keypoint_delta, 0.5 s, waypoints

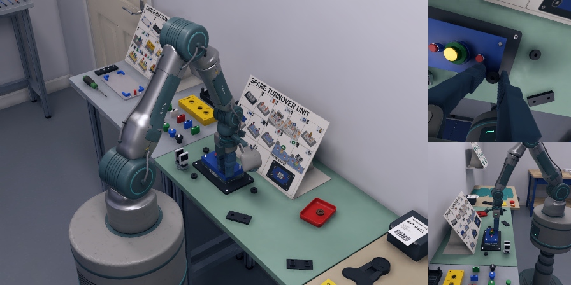R 21 1290 1617, 0 100 -1, 53 0 -85, 29. Base. Camera 2218, -1 58 81, 100 2 0

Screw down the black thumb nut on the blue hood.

R493500500527501478475501521 B500500500
